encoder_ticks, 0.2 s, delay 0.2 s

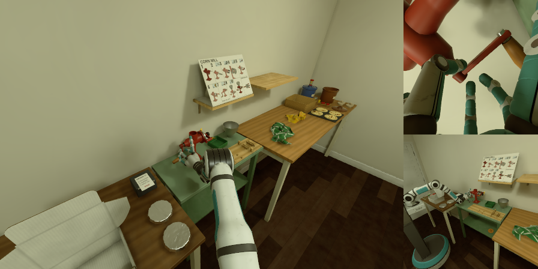R joints 26 67 80 -35 -69 -67, 839 -238 124, 99 10 11, -11 99 9, 30, tips 0 -24 147, 113 -36 129, 14 19 147, -14 18 146, -112 -37 130. Torso joints 712. Base. Head -32 32. Camera 19 136 821, 71 -45 -53, -54 -84 0
2349,2814,2960,1652,1264,1285,30,0,-24,147,113,-36,129,14,19,147,-14,18,146,-112,-37,130,712,0,0,2048,1680,2414

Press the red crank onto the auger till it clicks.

2278,2761,3061,1895,1280,1160,31,0,-24,147,113,-37,128,14,19,146,-14,19,146,-112,-37,129,712,0,0,2048,1680,2414
